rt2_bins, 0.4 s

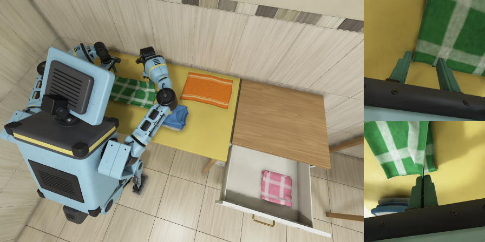R 589 -166 926, -19 -1 -98, 98 0 -19, 2. L 629 163 864, -4 0 -100, -100 3 4, 45. Base. Camera -12 -561 1787, 41 13 -90, 29 -96 -1

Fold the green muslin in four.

0 128 128 128 128 128 128 255 129 127 105 128 128 128 150 128 128 128
